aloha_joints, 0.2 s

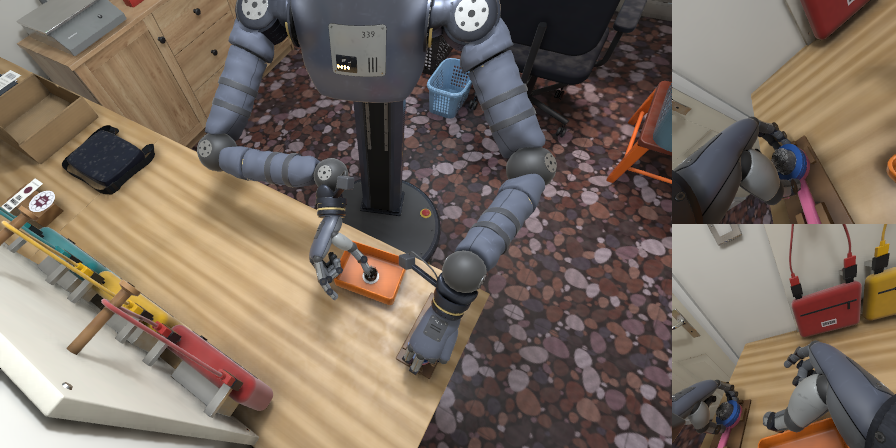R joints 53 19 -78 107 -4 -78 141, 569 61 140, 49 65 -58, 80 -60 0, 49, tips 15 3 124, 15 90 125, 6 43 74, -10 40 66, -21 39 60. L joints 42 33 -39 81 44 -63 7, 648 223 39, 0 1 -100, -94 34 0, 47, tips 15 -15 124, 25 -77 125, 6 -77 125, -10 -41 57, -22 -41 52. Torso joints 715. Base. Camera 866 192 871, -49 -22 -84, -23 97 -12
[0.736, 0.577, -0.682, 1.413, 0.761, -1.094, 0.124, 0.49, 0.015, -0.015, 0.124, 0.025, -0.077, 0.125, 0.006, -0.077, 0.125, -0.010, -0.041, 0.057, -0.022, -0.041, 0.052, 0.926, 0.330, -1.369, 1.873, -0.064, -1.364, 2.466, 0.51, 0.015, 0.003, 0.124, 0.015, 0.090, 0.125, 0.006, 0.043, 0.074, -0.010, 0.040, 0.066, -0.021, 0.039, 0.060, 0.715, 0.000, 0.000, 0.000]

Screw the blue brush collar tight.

[0.821, 0.593, -0.729, 1.245, 1.148, -1.069, -0.451, 0.34, 0.020, -0.058, 0.110, 0.022, -0.055, 0.120, 0.006, -0.056, 0.118, -0.010, -0.042, 0.056, -0.021, -0.041, 0.051, 0.924, 0.330, -1.369, 1.870, -0.065, -1.361, 2.467, 0.51, 0.015, 0.002, 0.124, 0.015, 0.090, 0.125, 0.006, 0.043, 0.074, -0.010, 0.040, 0.066, -0.021, 0.039, 0.059, 0.716, 0.000, 0.000, 0.000]
